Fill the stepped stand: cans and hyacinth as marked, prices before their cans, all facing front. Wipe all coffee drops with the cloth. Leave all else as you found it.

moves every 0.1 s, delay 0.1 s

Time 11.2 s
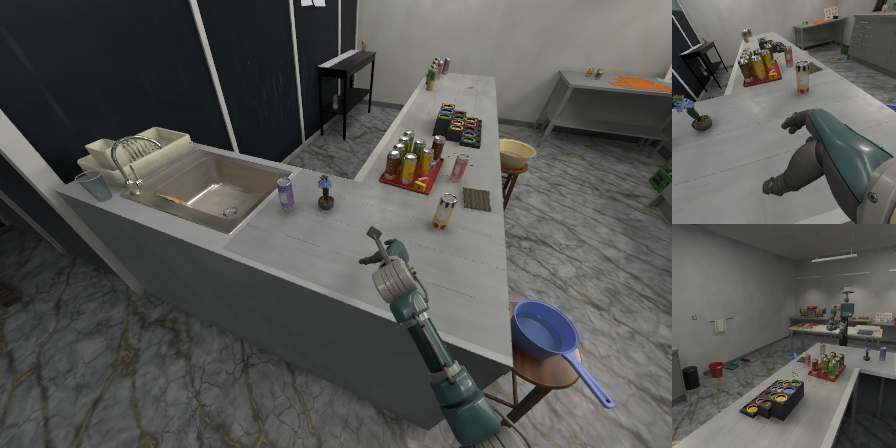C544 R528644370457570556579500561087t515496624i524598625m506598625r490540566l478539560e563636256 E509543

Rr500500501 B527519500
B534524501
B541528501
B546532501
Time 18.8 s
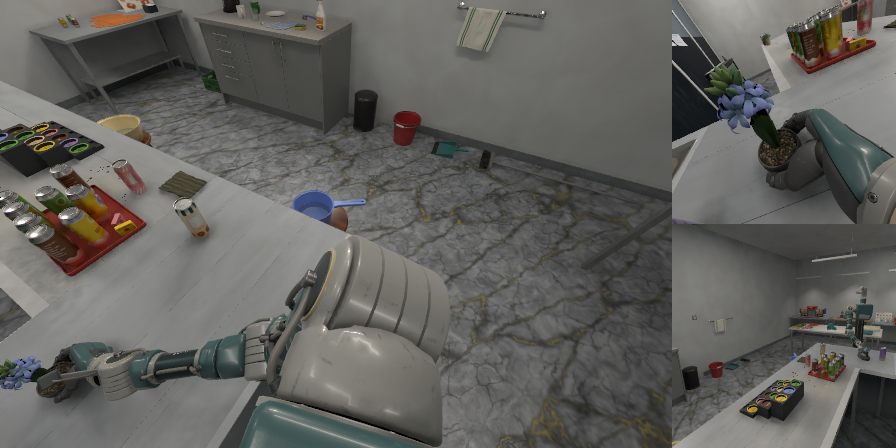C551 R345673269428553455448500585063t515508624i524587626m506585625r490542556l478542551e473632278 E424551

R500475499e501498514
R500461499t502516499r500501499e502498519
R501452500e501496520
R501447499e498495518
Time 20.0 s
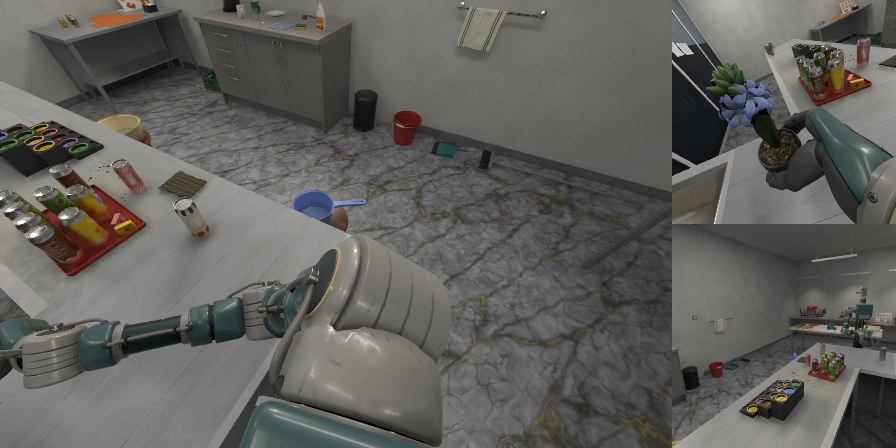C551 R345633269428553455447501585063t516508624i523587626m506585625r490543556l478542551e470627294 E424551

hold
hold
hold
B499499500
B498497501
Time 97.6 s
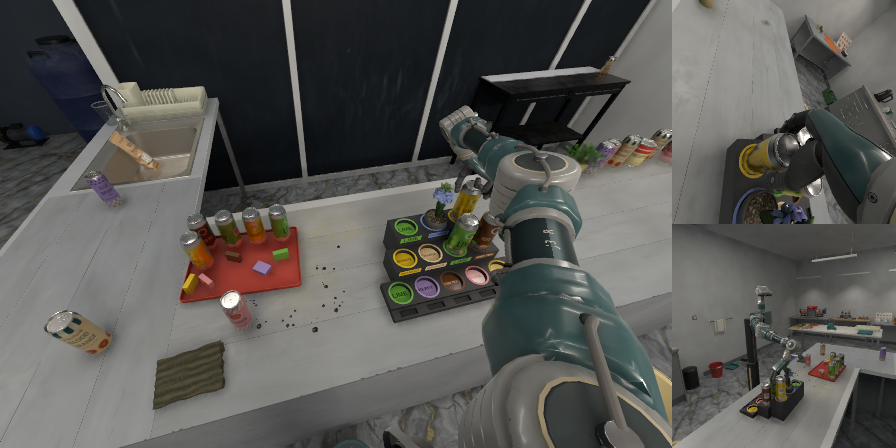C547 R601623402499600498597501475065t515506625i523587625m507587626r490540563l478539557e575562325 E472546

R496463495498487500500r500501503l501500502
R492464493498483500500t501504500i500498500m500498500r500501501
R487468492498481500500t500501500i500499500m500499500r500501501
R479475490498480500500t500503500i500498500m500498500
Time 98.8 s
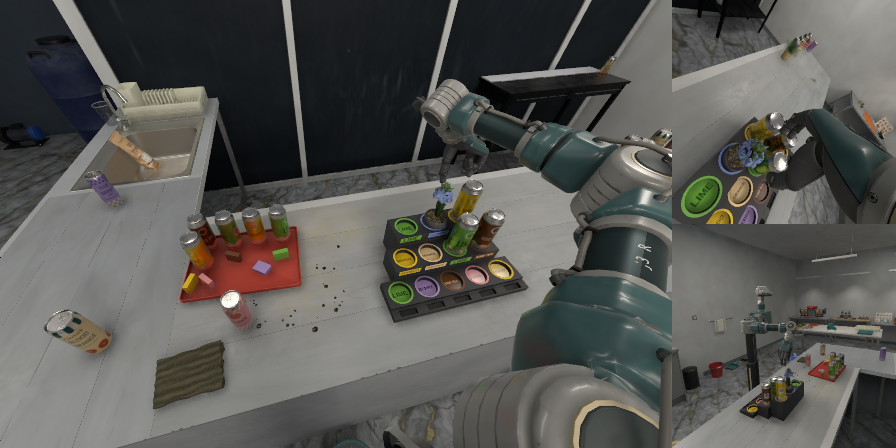C547 R577604391505600491589500545063t515508625i524586625m506586625r490540566l479539559e595554311 E472546

R467504486498480499500
R468505486498481499500
R467504486498481499500
R467504486498481499500
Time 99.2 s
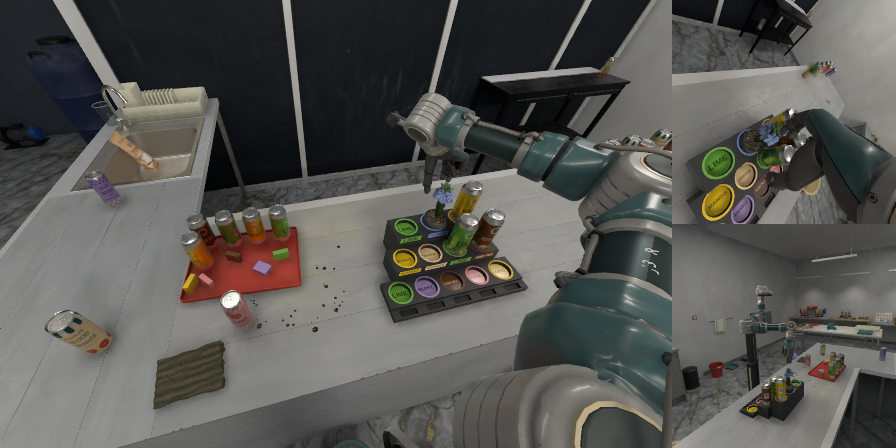C547 R564606386509599491574499567063t515508625i523586625m507586625r490540566l479539559e596555310 E472546

R466504486498480499500
R466505487499480498500
R466504488499481498500
R466504490499481499500e494498505
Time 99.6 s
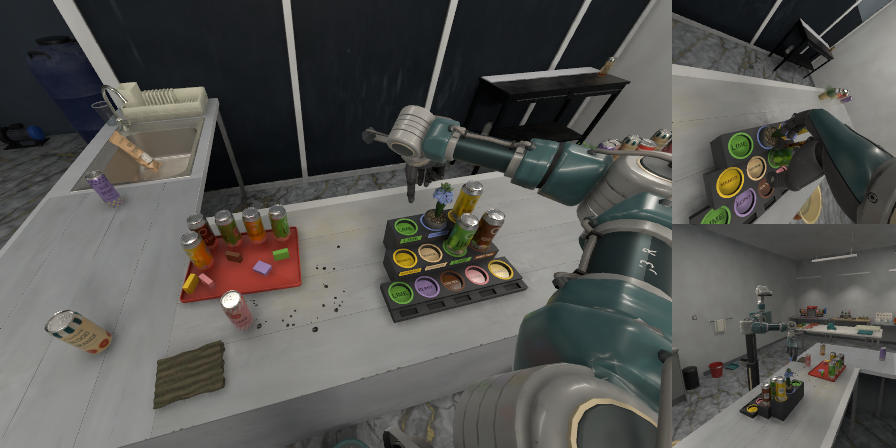C547 R549609380515599492549500587063t515508625i523586625m507586625r490540566l479539559e595555311 E472546

R465504490499481499500e493496506
R465504491499480498500
R466504491500480498500
R465505492500480498500
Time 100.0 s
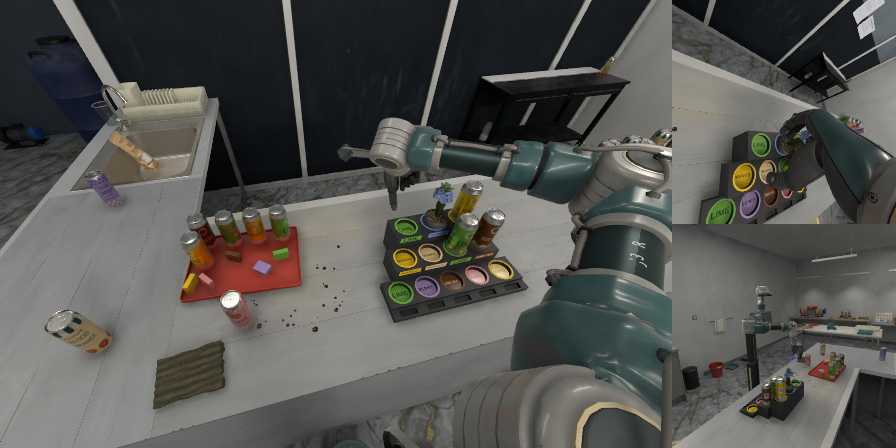C547 R535610376520598495524500597063t515508625i523586625m507586625r490540566l479539559e592554313 E472546

R465505493500481498500
R465504494500481498500
R465504494500481498500
R465504495500481498500
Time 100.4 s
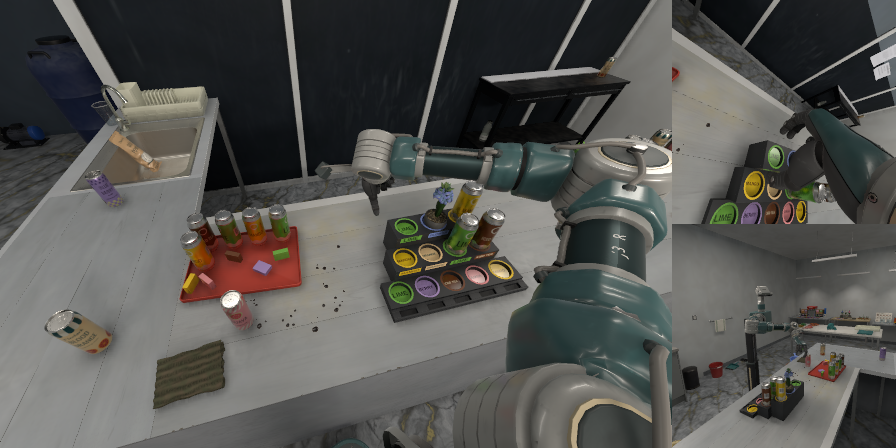C547 R522613374523597501496500600063t515508625i523586625m507586625r490540566l479539559e588554317 E472546

R465504496500481498500
R465504497501480499500e486496509
R465505498501480499500e486496509
R466504498501481498500e486498509
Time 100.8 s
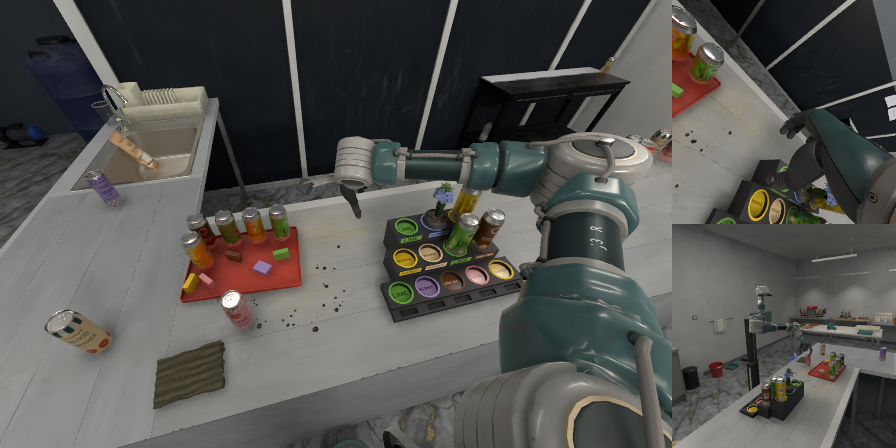C547 R508614373525597508469500595063t515508625i523586625m507586625r490540566l479539559e581553321 E472546

R466505499501481498500
R465504500501481498500
R465504501501480499500
R466504501501480499500
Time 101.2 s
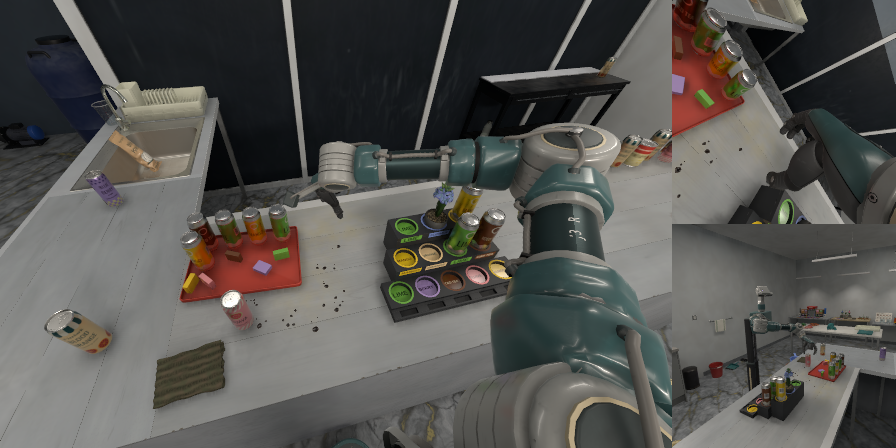C547 R493616374524596516444501583063t515508625i523586625m507586625r490540566l479539559e574553325 E472546

R467505501502481499500
R466504501502481499500
R466504502502480499500
R466504502502480499500
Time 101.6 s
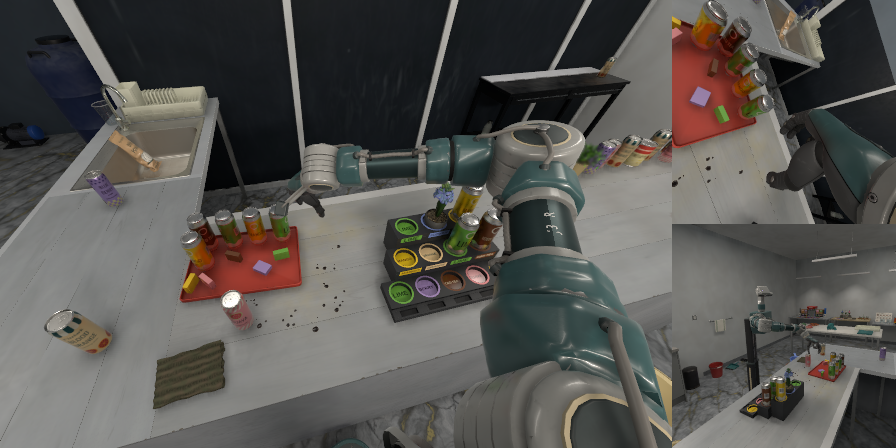C547 R481618375521595523426500567063t515508625i523586625m507586625r490540566l479539559e569554328 E472546

R467505501502481499500e480498507
R467507501502481499500
R468509502503481499500
R471515501503480500500
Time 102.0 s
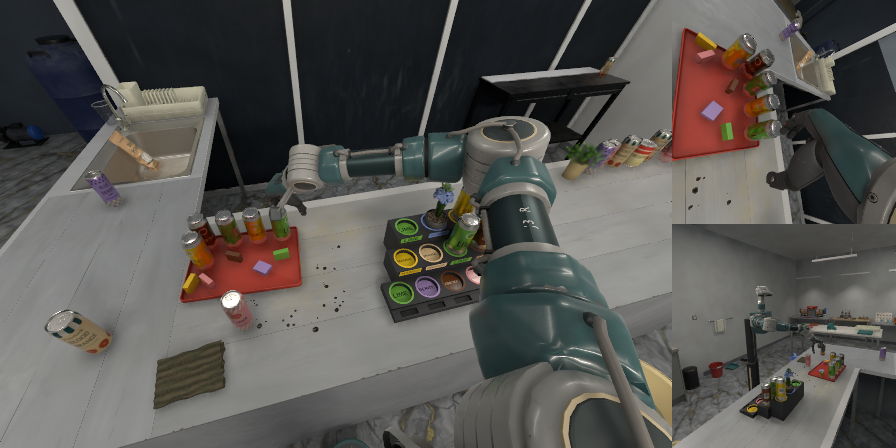C547 R468621376515594530410501544063t515508625i523586625m507586625r490540566l479539559e560554331 E472546

R474519501502480500500
R480526500502481500500
R485529500503481500500
R492533499503481500500
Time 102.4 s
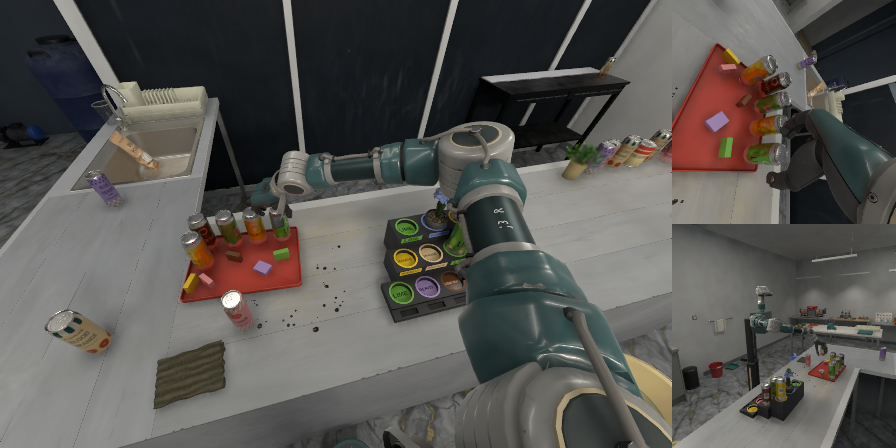C547 R456631377505593537401500514063t515508625i523586625m507586625r490540566l479539559e551559333 E472546

R495533498502480500500
R499534498502480500500
R501534498503480500500
R502534498503481500500
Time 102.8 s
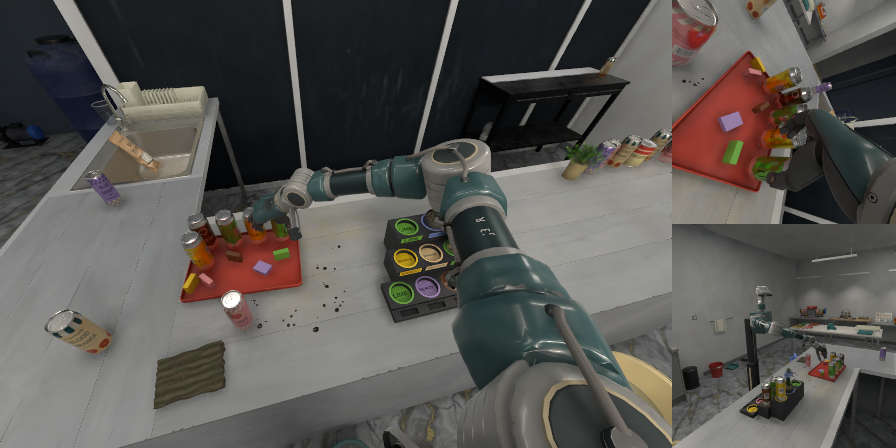C547 R454644378495592539401500487063t515508625i523586625m507586625r490540566l479539559e549569332 E472546

R501534497502483500500
R500530498502489500500
R500524498
R500513498
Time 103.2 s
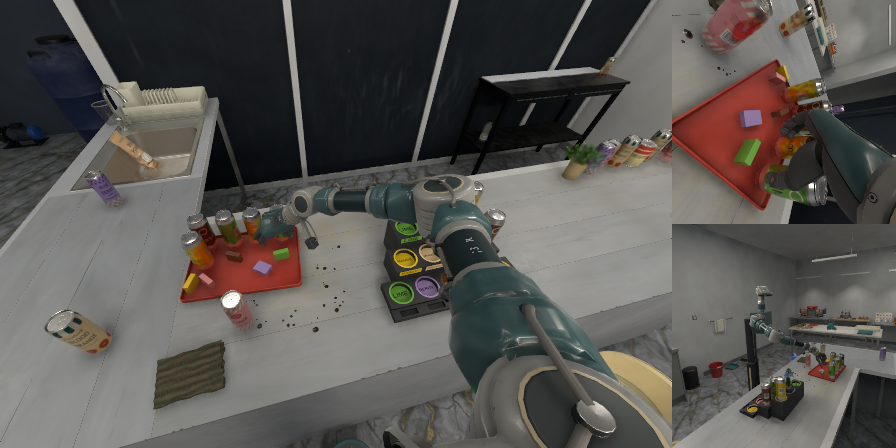C547 R454656377487591539405500468063t515508625i523586625m507586625r490540566l479539559e547580330 E472546

hold
R500499498500500500500
hold
hold
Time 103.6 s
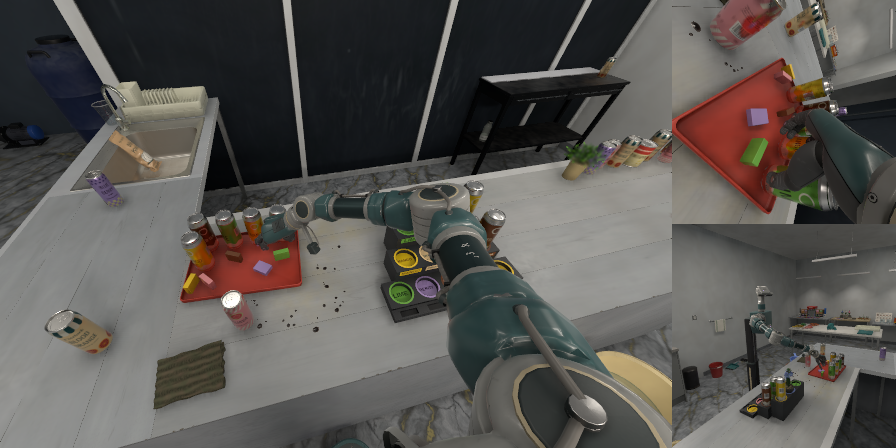C547 R454660377486591540406500467063t515508625i523586625m507586625r490540566l479539559e547582330 E472546

hold
hold
R500499499
hold
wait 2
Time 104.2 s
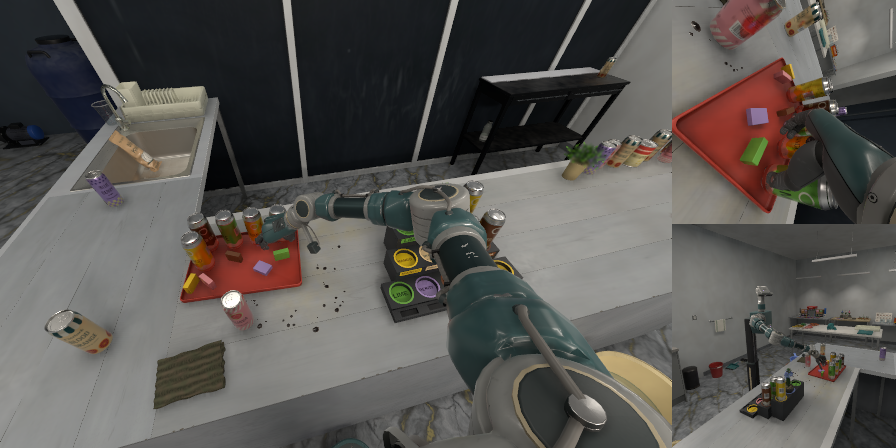C547 R454660378486591540405500467063t515508625i523586625m507586625r490540566l479539559e547582330 E472546

R500506498e496504499
R500513498500499500500e495509497
R500516498e493513497
R500515498e495513496
R500517498e493513496
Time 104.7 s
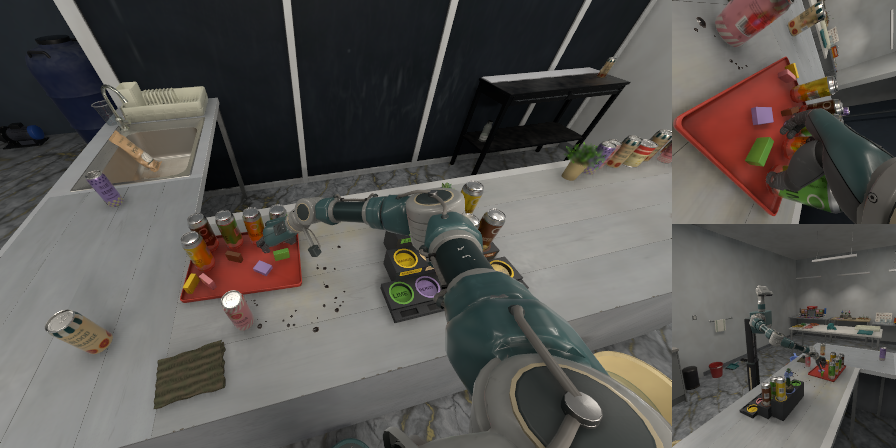C547 R454664378486591539406500467063t515508625i523586625m507586625r490540566l479539559e545585329 E472546

R500518498
R500516498
R500512498
R500507498
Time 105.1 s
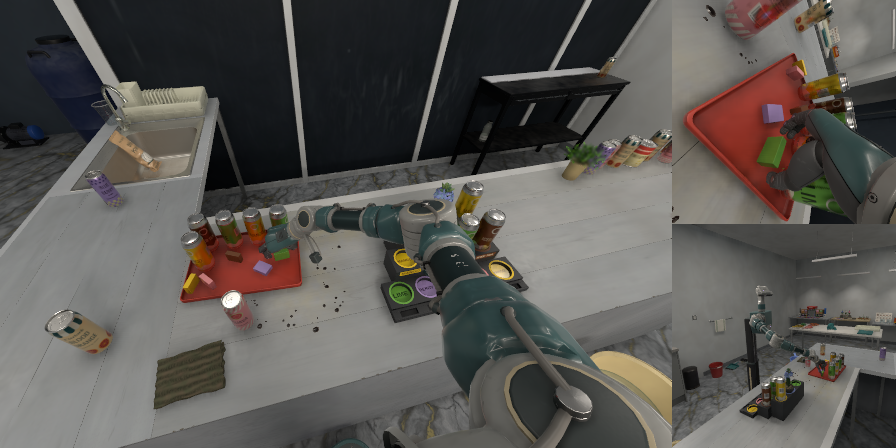C547 R454672377486591539406500466063t515508625i523586625m507586625r490540566l479539559e543591327 E472546

hold
hold
Rt500502500i500497500m500497500
Rt500507500i500492500m500492500
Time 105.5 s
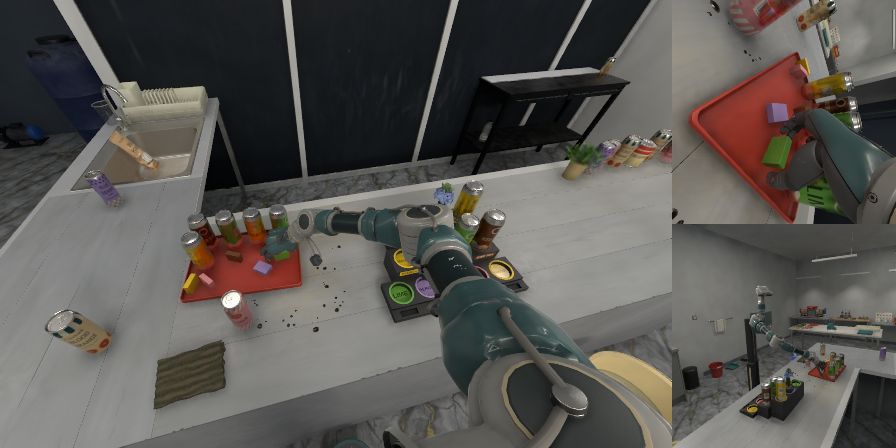C547 R454674377486591540406500466062t515508625i523585625m507585625r490540566l479539559e543591327 E472546

Rt500511500i500488500m500488500
Rt500511500i500494500m500490500
Rt500499500i500495500m500495500
Rt500503499i500498499m499499499
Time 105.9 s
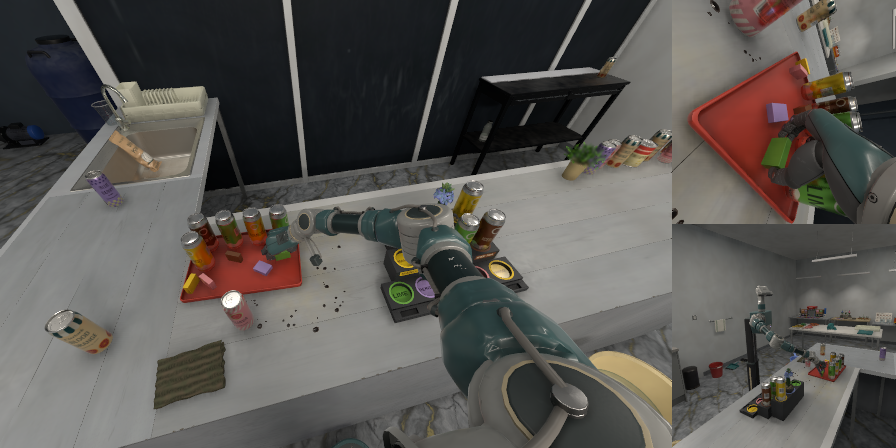C547 R454674377486591540406500466047t515514625i523576626m507576626r490540566l479539559e543591327 E472546

Rt501510498i500496499m499497498r500500497l500501498
Rt501517497i500495499m500496498l501500497
Rt501514498m500495499r500500497l501500497
Rt501514498i499492499m500492499r500500497l501500498
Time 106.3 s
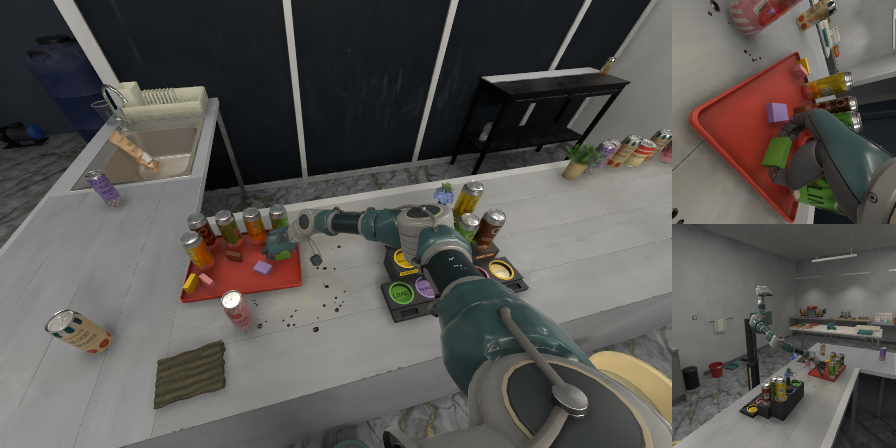C547 R454674377486591540406500466045t515516624i524576625m506577625r490540563l479539556e543591327 E472546

Rr500500497l500500498
Rr500500497l500500498
hold
R499497498r500501497l500501498
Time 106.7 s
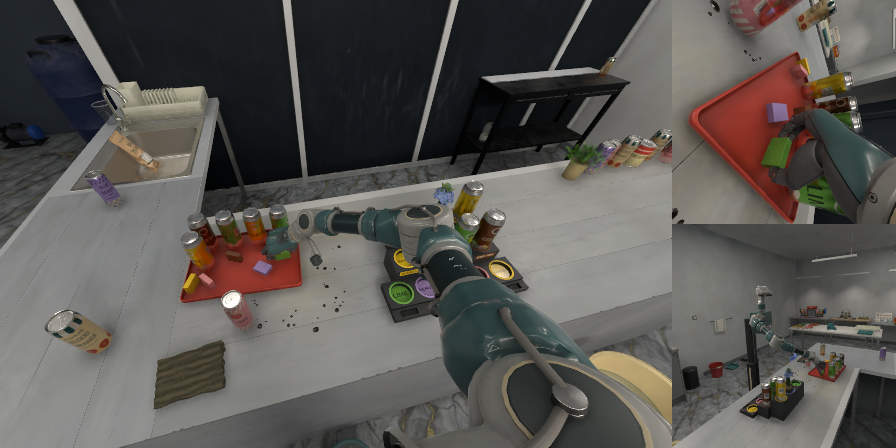C547 R454674377486591540406500466045t515516624i524576625m506576625r490540560l479539554e543591327 E472546

R499486498
R499473499
R499460499t500514498r500501499l500501499
R499453498e511468509
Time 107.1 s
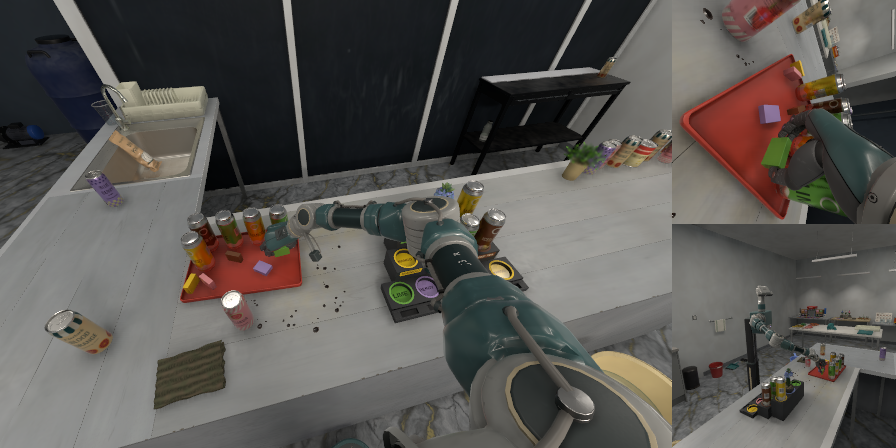C547 R454665377486591540406500466045t515516624i524576625m506576625r490541557l479541552e546586329 E472546

R500451498
R500454498r499501499l500501499
R499464497500500500500
R499474498
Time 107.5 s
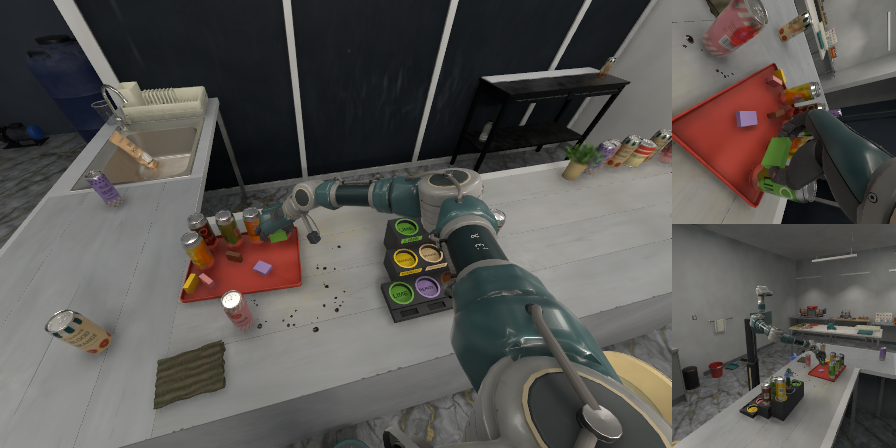C547 R454647377486591540406500467045t515516624i524576625m506576625r490542556l478542551e550574331 E472546

R500487498
hold
hold
hold
R499499498 B501503500
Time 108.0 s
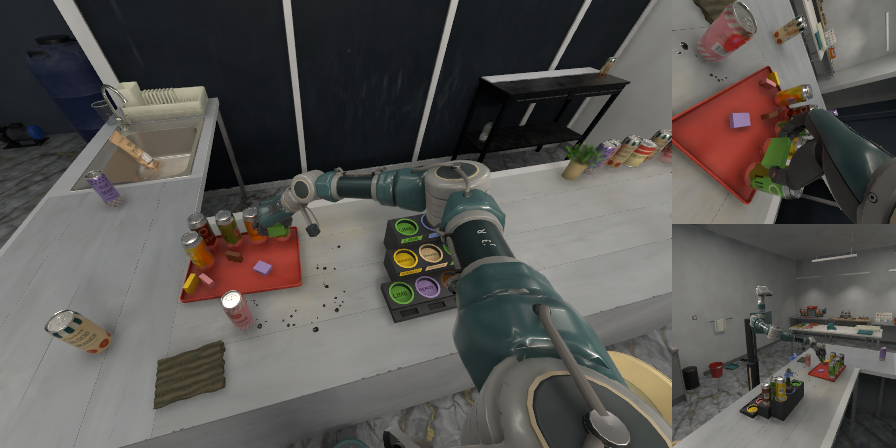C547 R454644377486591540406500467045t515516624i524576625m506576625r490542556l478542551e551572331 E472546

B504514500
B508530500
B512545500
B515555501
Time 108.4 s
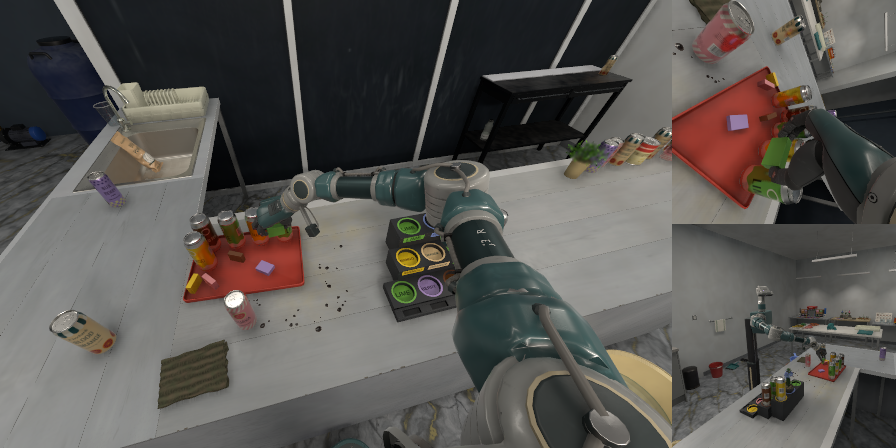C547 R453644377485591540406499467045t515516624i524576625m506576625r490542556l478542551e545572330 E472546

B516557501
B515553501
B512543500
B508529500
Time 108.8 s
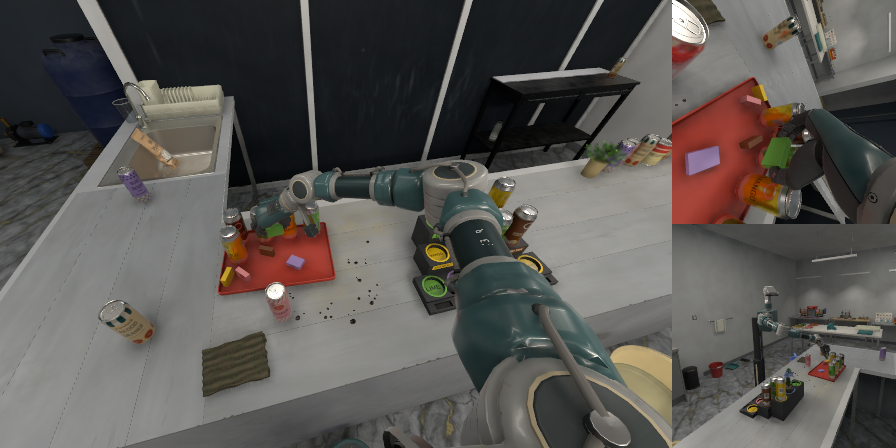C547 R454644377486591540406500466045t515516624i524576625m506576625r490542556l478542551e552572332 E472546

B504513499
hold
hold
hold
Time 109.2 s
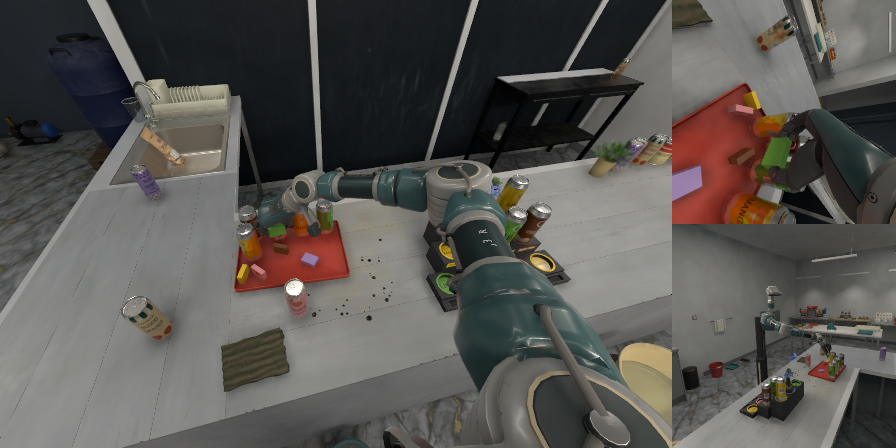C547 R455644377486591540406500467045t515516624i524576625m506576625r490542556l478542551e553572332 E472546

hold
hold
hold
hold
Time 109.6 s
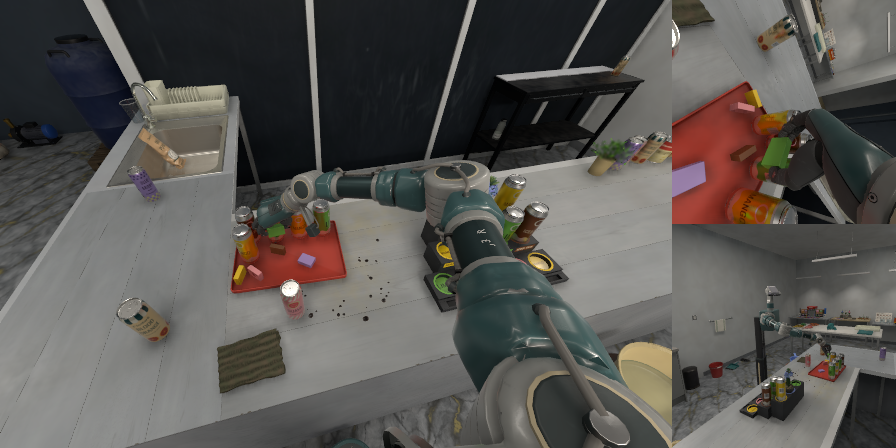C547 R454644377486591540406500466045t515516624i524576625m506576625r490542556l478542551e551572332 E472546

hold
hold
hold
R509501495500508500500
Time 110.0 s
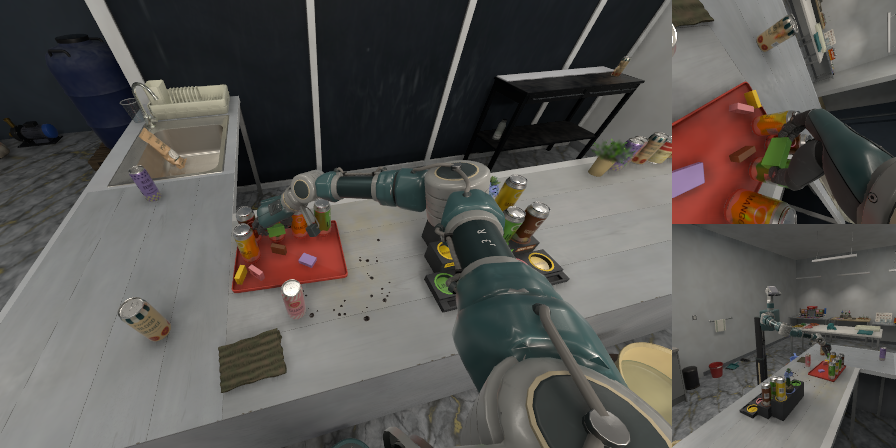C547 R454644377486591540406500467045t515516624i524576625m506576625r490542556l478542551e551572331 E472546

R519502491500515500500
R526502488500519500500
R526503487500519500500e522494495
R526504488500520500500
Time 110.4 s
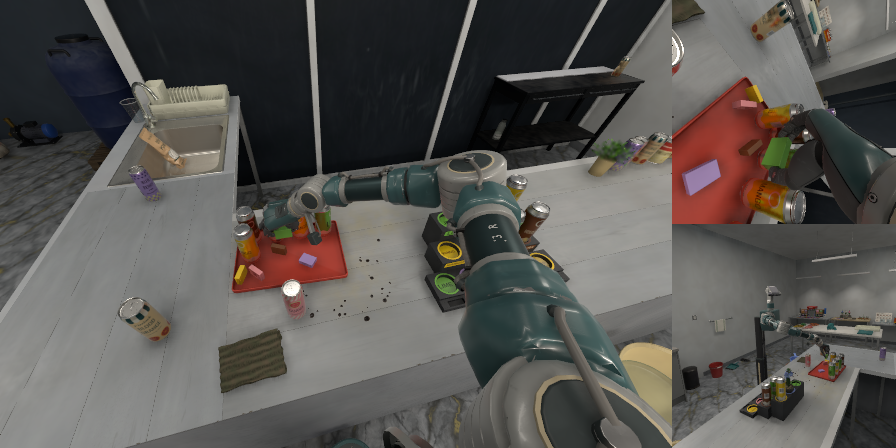C547 R463645375494591542401500486045t515516624i524576625m506576625r490542556l478542551e559566331 E472546

R526505489500521500500
R526503490500521500500
R526504489500521500500
R526503490500520500500
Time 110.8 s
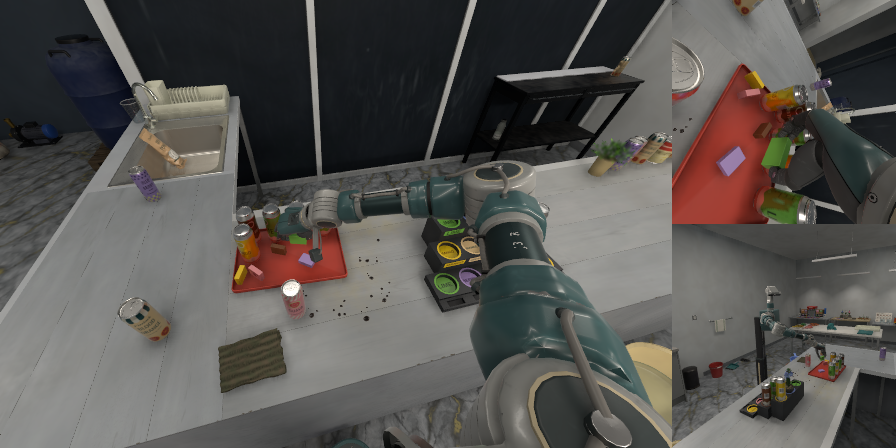C547 R472647372505591542401500511045t515516624i524576625m506576625r490542556l478542551e567571327 E472546

R526503490500520500500
R526503490500520500500
R526504490501521500500
R526504490501521500500
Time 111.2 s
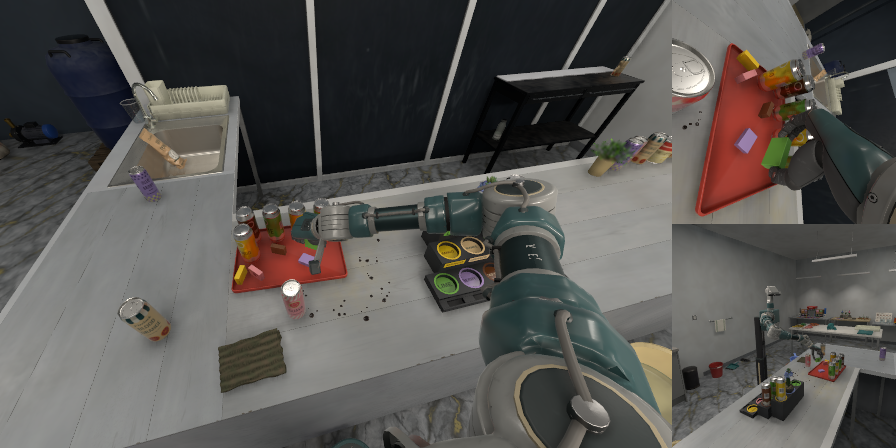C547 R485648368517591538409500542045t515516624i524576625m506576625r490542556l478542551e576576322 E472546

R526503490500520499500
R526503490500520499500
R526503491500520500500e508501495
R526504490500520500500e507500496
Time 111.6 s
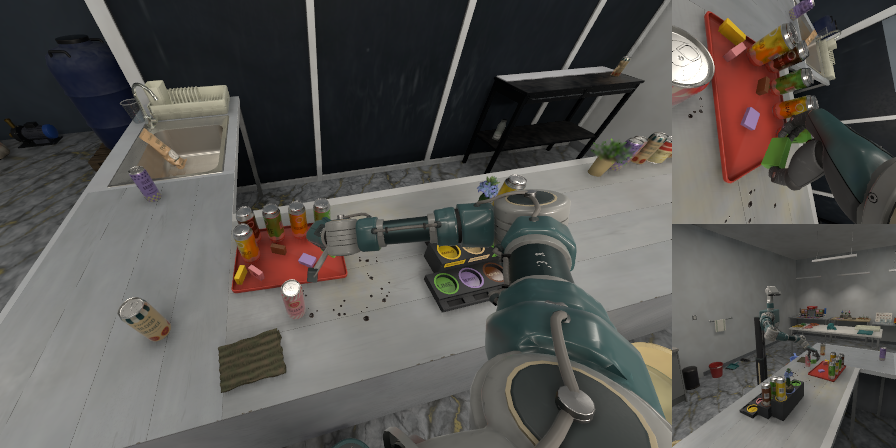C547 R497650364528591532425500567045t515516624i524576625m506576625r490542556l478542551e580578320 E472546

R527504491500520500500
R526504490500520499500
R526503490500520499500
R526504490500520500500
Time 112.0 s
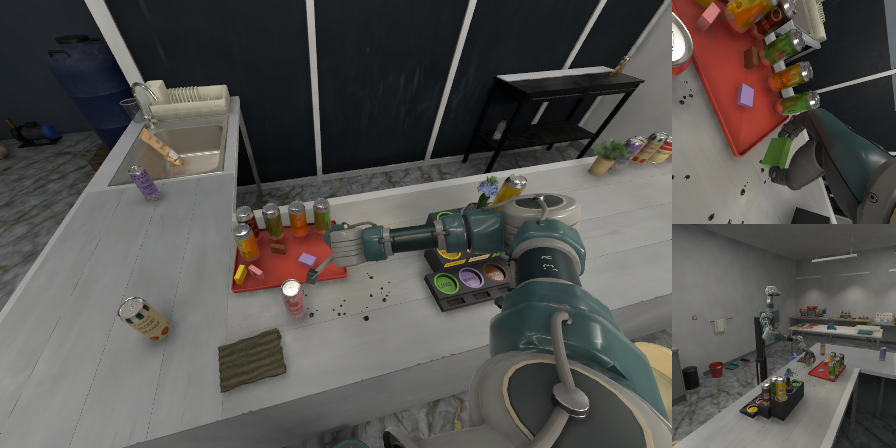C547 R508651361536591522447500585045t515516624i524576625m506576625r490542556l478542551e582578318 E472546

R527504491500520500500
R527504491500520500500
R527503491500520499500
R527503491500520499500
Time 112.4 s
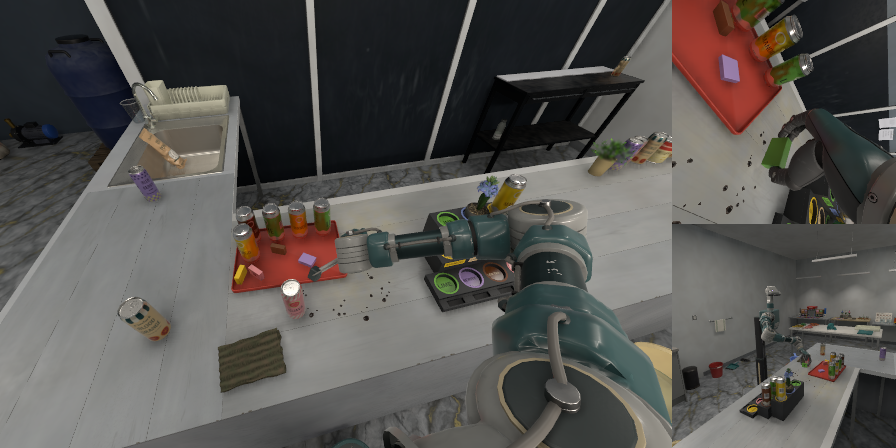C547 R518653358540591513470500595045t515516624i524576625m506576625r490542556l478542551e584579317 E472546

R527503491500520500500
R527504490501520500500e506498496
R527504490502520500500e505499496
R526503491503520500500e505499496
